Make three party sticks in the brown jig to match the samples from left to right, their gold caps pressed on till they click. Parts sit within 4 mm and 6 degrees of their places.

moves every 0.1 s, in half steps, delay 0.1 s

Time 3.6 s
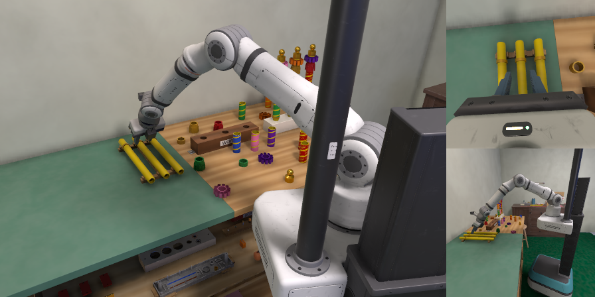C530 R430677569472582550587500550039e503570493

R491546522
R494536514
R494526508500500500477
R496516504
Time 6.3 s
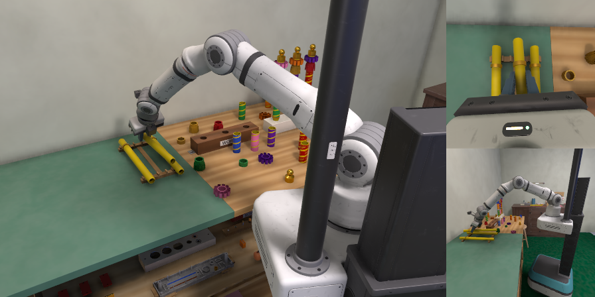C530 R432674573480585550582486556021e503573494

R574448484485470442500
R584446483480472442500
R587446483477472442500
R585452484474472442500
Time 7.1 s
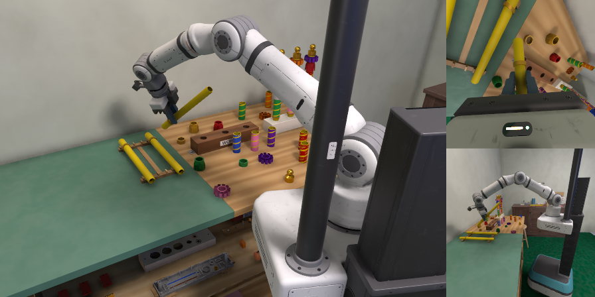C530 R464654567535589528526462589021e507565494

R566488508474468444500
R563494511473468446500
R558498514474468447500
R548506518475472451500
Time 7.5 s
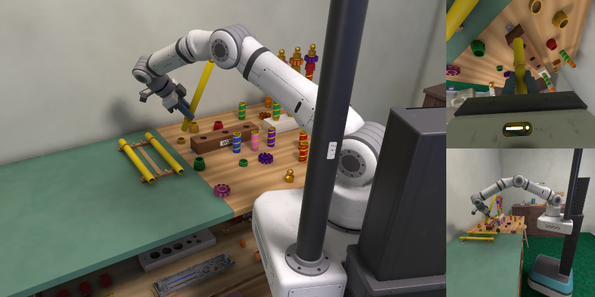C530 R479650569564573524488479597021e505574497

R538514519477478459500
R527522522484486471500
R515524519490492484500
R508516511
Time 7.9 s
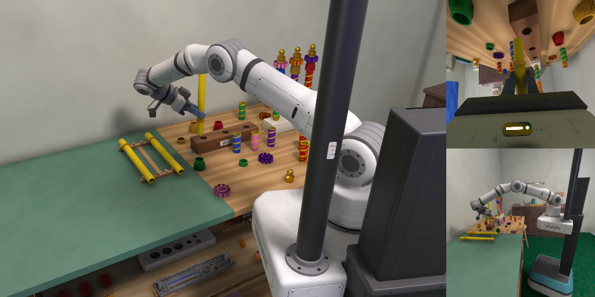C530 R485652572577559524472497596021e503582500

hold
hold
hold
hold
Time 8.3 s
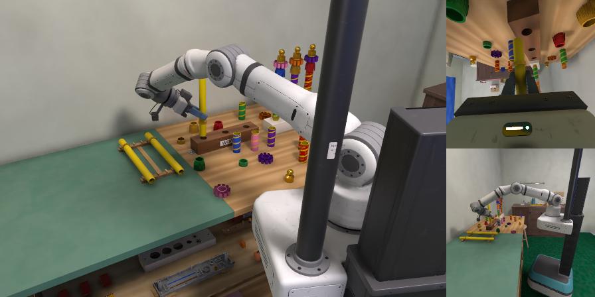C530 R487654574578558524471499596021e503585501

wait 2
R500510511
R501518521
R502522528
R502520526
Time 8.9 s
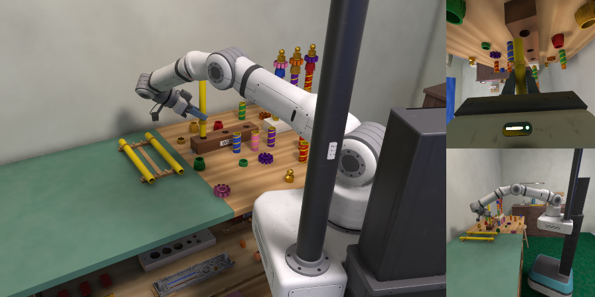C530 R487656576578558524471499596021e503588502

R501518516
R500518506
R499516501
R500518500
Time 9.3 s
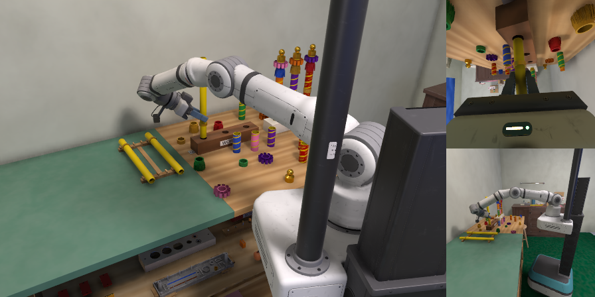C530 R487659579578558524471499596021e503594504

R500514500
hold
hold
hold
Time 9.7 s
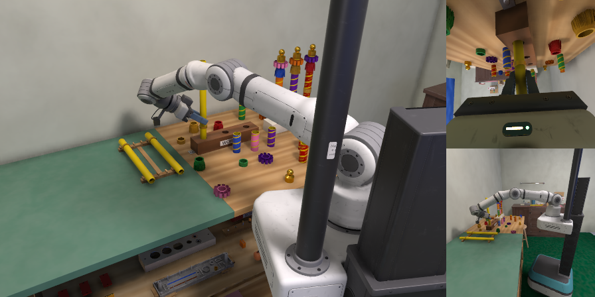C530 R487661579578558524471499596021e503595504

hold
R500530500
R500556500
R500554500
R500526500501500499518
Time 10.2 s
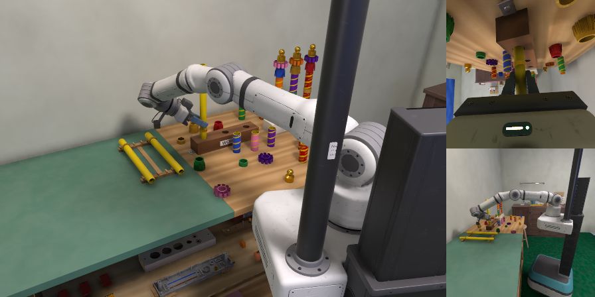C530 R487667579578558524471499596021e503599505

R500506500501500501500
hold
R500502500
hold
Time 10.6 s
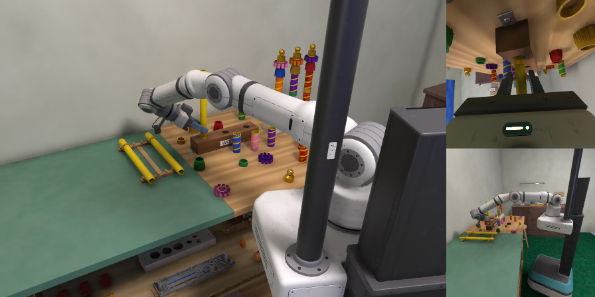C530 R487670579578558524471499596038e502602505

hold
hold
hold
hold
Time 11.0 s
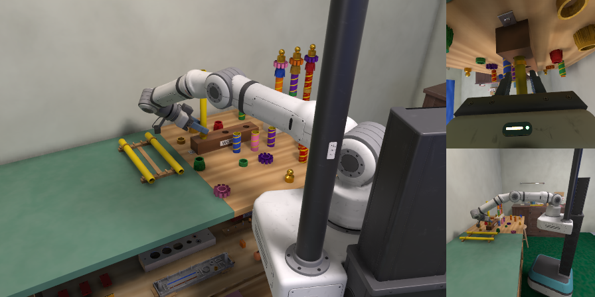C530 R487670579578558524471499596039e502601505

hold
R492498497
R479494495501500501500
R456488489507504507500
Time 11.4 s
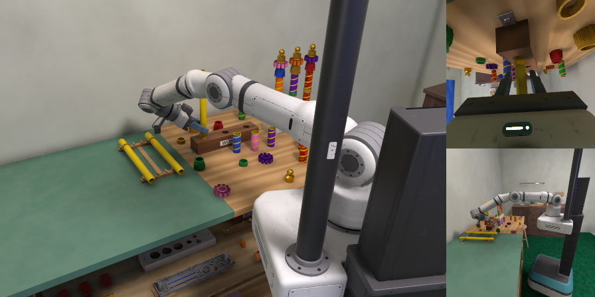C530 R486669579578558524471499596039e502602505

R439484486512508519500
R435486485521516533500
R441490488529524544500
R446494488532530553500
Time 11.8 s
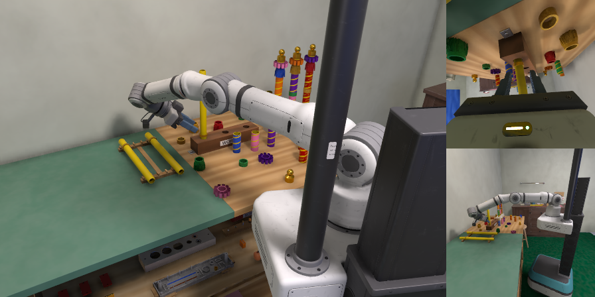C530 R476666577572565525478488597039e500603502

R449498488530532554500
R452498488530532554500
R451502489530532554500
R449502491532530556500
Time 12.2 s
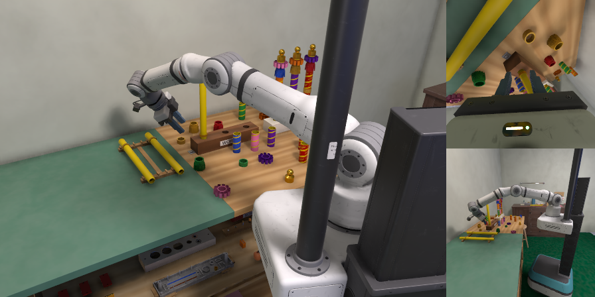C530 R465666575550582528508463593039e501587500

R451502492532528556500
R452504494530528557500
R455506496526526558500
R459508501522526560500
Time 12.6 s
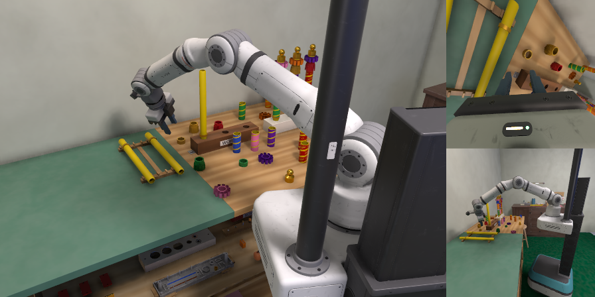C530 R455666573524589540542454578039e504572495

R465508504517528561500
R467512504513528562500
R470514504505528562500
R473522504498524558500
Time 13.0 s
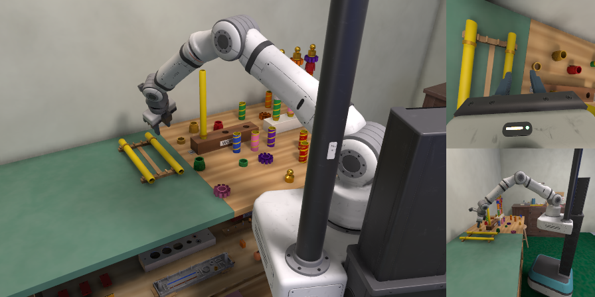C530 R447667573495586550573469561039e507564494

R477530505495522549500
R481536507495514532500
R487532507497506517500
R494522506498502507500
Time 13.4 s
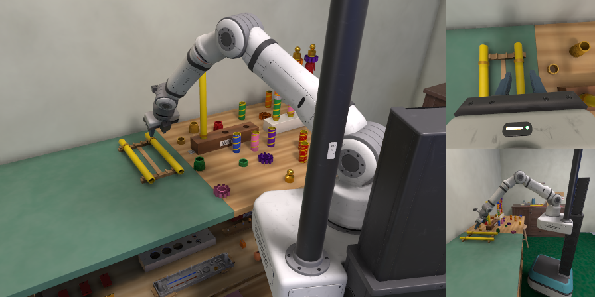C530 R442672574473582551587497550039e509565496

hold
hold
hold
hold
R496522507
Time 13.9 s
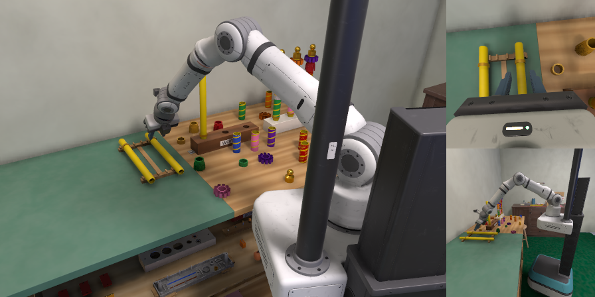C530 R442675575471582550587501549039e509567497

R493542513
R491554517
R491548517
R493536513
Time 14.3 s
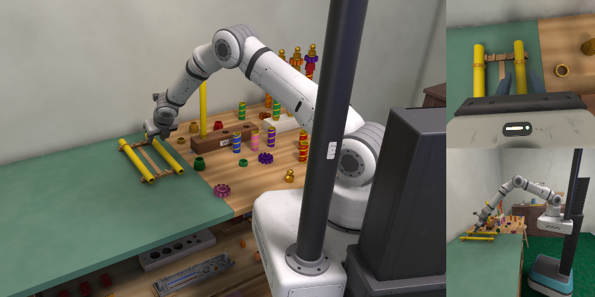C530 R440681577471582550587500549039e507573499

R494526508500500500477
R496516504
R499508501
R500504500
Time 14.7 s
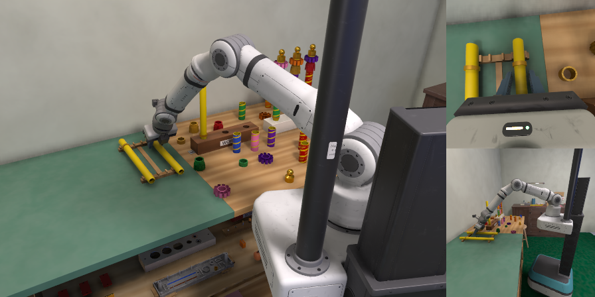C530 R439687579472582550587500549031e506578501

hold
hold
R500502500501500501492
hold
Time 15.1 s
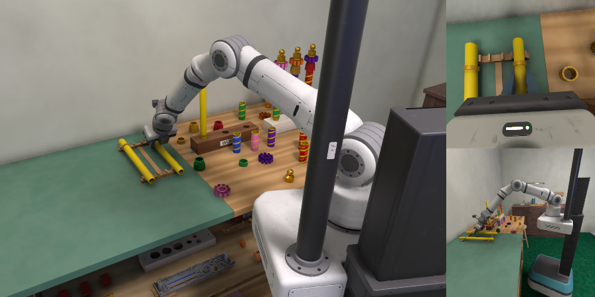C530 R439687579472582550587500549022e506579501

R500502500500500500504
hold
hold
hold
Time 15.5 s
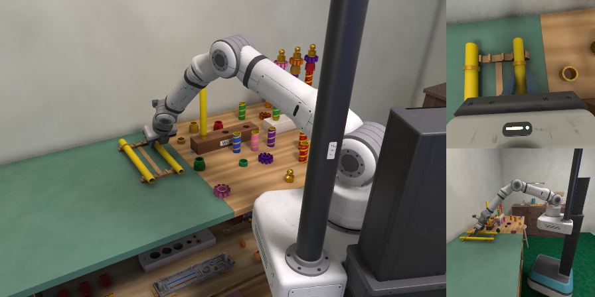C530 R439687579471582550587500549020e506579501

R500488500
R504470499503498497500
R521446493506488489500
R543432481507476479500
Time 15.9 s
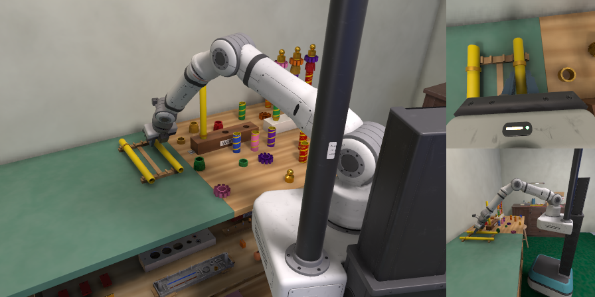C530 R439684580472581551587500549020e506577501

R567430471509464466500
R584440463513454456500
R594452459515450452500
R600458456512448452500
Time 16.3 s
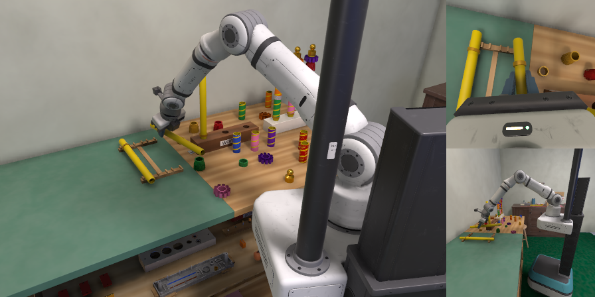C530 R451671574477583551571478567020e513560496

R604462458512448452500
R607464461511448451500
R611466465511448451500
R616466474511448451500
